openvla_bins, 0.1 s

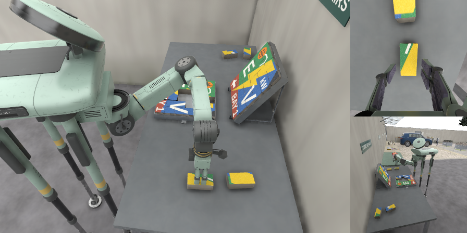R 96 217 868, 2 70 71, -6 71 -70, 61. Base. Camera 858, -2 -71 -71

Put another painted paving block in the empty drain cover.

128 128 128 128 128 128 129 128 128 128
